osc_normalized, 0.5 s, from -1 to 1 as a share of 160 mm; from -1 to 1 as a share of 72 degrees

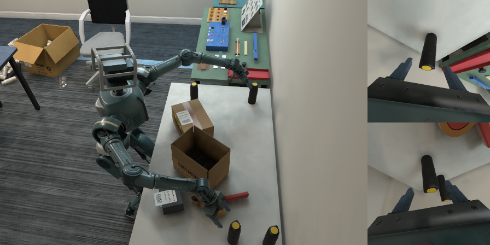R 672 -433 194, 52 -13 -85, 24 97 0, 79. L 662 533 194, 45 28 -85, -53 85 0, 81. Base. Camera 702 -1058 1496, -20 65 -73, 97 26 -4

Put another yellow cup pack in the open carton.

[0.154, -0.040, -0.451, -0.048, -0.189, -0.002, -0.30, 0.132, 0.093, -0.451, 0.104, -0.170, 0.001, -0.35, 0.000, 0.000, 0.000]
